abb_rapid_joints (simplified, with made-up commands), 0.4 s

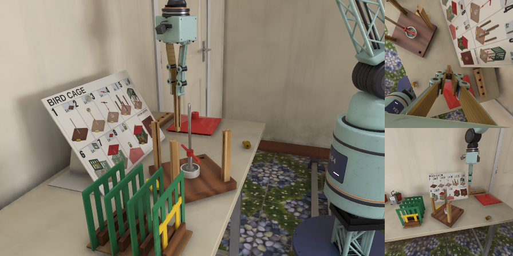R joints 0 26 101 -1 52 -40, 761 -2 218, 1 -1 -100, 66 -76 2, 17. Torso joints 32. Base. Camera 767 1032 475, -5 -93 -37, -100 6 -1
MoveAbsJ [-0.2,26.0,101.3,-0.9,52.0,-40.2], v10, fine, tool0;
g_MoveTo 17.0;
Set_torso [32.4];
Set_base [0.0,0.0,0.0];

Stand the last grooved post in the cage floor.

MoveAbsJ [-7.7,23.8,105.6,-0.1,50.6,-21.9], v300, fine, tool0;
g_MoveTo 0.0;
Set_base [-0.1,0.1,0.0];
